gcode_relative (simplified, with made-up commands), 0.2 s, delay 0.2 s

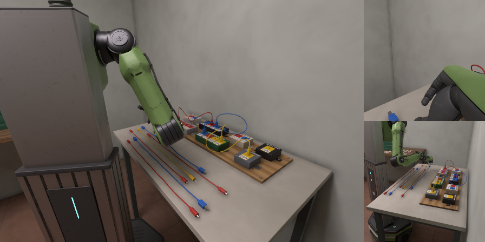R 403 -210 887, 51 41 -76, 83 -47 30, 13, tips 15 27 125, 15 66 125, 6 44 74, -10 40 66. Base. Camera -617 -307 1258, 93 -9 -36, -11 -99 -2

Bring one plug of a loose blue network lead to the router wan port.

G91 G1 X17.2 Y22.7 Z-16.8 A4.8 B4.2 C-2.9 S12.8
